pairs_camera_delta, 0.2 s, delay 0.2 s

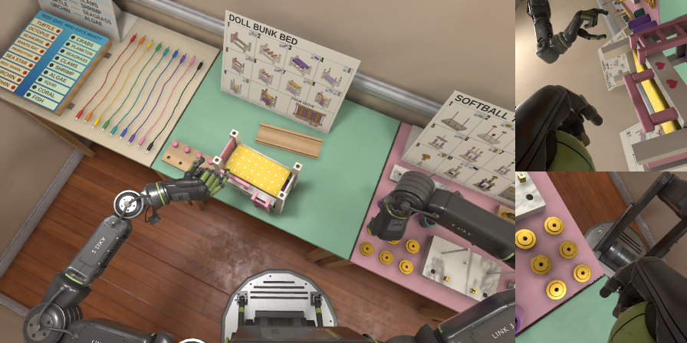R 332 120 879, 2 -12 99, -1 99 12, 40, tips 15 9 124, 15 85 126, 6 44 74, -10 40 66, -21 39 60. L -115 -11 867, 48 -71 51, -88 -39 28, 42, tips 15 -7 124, 15 -85 125, 6 -44 75, -10 -40 66, -22 -39 60. Base. Camera 1829, -1 -31 -95

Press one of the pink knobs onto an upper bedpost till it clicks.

R: position x=+0 y=+0 z=+0 rotation rx=-0.1 ry=+0.0 rz=+0.0 grip=-1 thumb thumb_x=+0 thumb_y=+0 thumb_z=+0 index index_x=+0 index_y=+0 index_z=+0 middle middle_x=+0 middle_y=+0 middle_z=+0 ring ring_x=+0 ring_y=+0 ring_z=-1 little little_x=+0 little_y=+0 little_z=+0 | L: position x=-31 y=-63 z=+0 rotation rx=-22.9 ry=-5.4 rz=-2.1 grip=-19 thumb thumb_x=+0 thumb_y=-11 thumb_z=+0 index index_x=+0 index_y=+11 index_z=+0 middle middle_x=+0 middle_y=+0 middle_z=+0 ring ring_x=+0 ring_y=+0 ring_z=-1 little little_x=+0 little_y=+0 little_z=+0 | base forward=+0 left=+0 turn_left=+0.0
